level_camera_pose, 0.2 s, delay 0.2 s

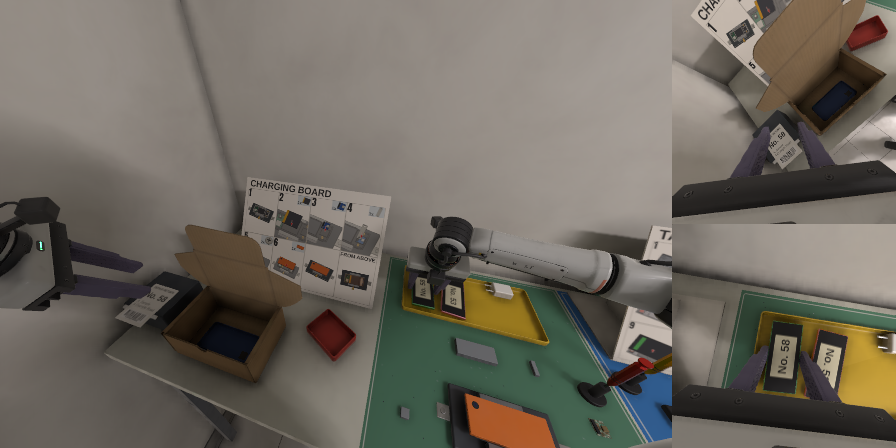R 249 511 422, 9 94 32, 96 0 -29, 58. L -385 333 293, 18 85 50, 61 31 -73, 52. Base. Head -18 35. Camera 1382, 0 57 82, 100 0 0
R562628355509594532596500471058 L404583323518585550561531427052 B500500500 E500500

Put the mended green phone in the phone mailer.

R559616351508594532597500474049
